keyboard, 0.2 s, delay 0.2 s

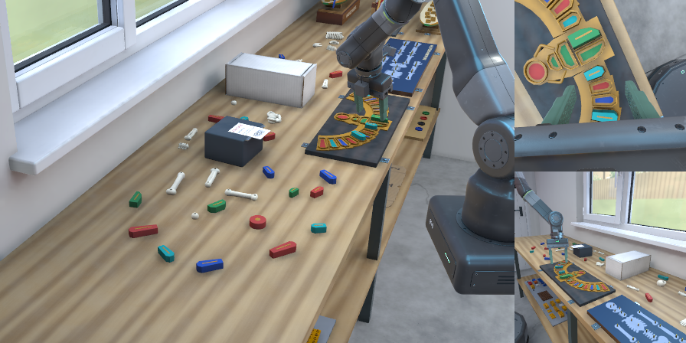R 333 752 1794, 19 95 23, 75 1 -66, 65. Base. Camera 833, 2 47 88, 100 -3 0

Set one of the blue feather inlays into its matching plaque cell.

> a26 f1 s49 k3 e3 j3
